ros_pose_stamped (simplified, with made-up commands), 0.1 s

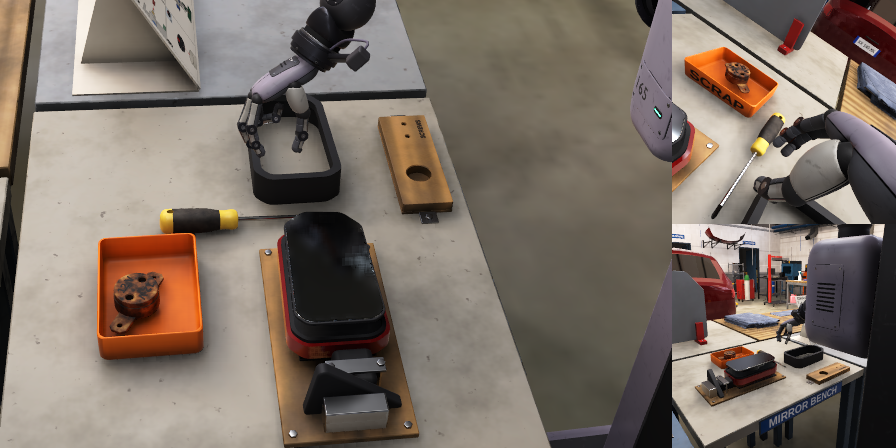R 494 -219 113, -1 36 -93, 100 -2 -2, 34, tips 13 15 105, 20 62 105, 5 63 105, -9 34 55. Base. Camera 665 870 969, -17 -73 -67, -98 18 6
pose: {position: {x: 0.4944, y: -0.2195, z: 0.1128}, orientation: {x: -0.703, y: -0.688, z: -0.122, w: 0.134}}
gripper: {position: 0.0344}
thumb: {thumb_x: 0.0129, thumb_y: 0.0155, thumb_z: 0.1045}
index: {index_x: 0.0197, index_y: 0.0624, index_z: 0.1053}
middle: {middle_x: 0.0049, middle_y: 0.0625, middle_z: 0.1051}
ring: {ring_x: -0.0087, ring_y: 0.0342, ring_z: 0.0553}
base: {forward: 0.0000, left: 0.0000, turn_left: 0.000}

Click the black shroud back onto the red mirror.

pose: {position: {x: 0.5052, y: -0.2833, z: 0.1104}, orientation: {x: -0.697, y: -0.684, z: -0.149, w: 0.156}}
gripper: {position: 0.0320}
thumb: {thumb_x: 0.0129, thumb_y: 0.0186, thumb_z: 0.1035}
index: {index_x: 0.0197, index_y: 0.0608, index_z: 0.1052}
middle: {middle_x: 0.0049, middle_y: 0.0610, middle_z: 0.1051}
ring: {ring_x: -0.0087, ring_y: 0.0342, ring_z: 0.0547}
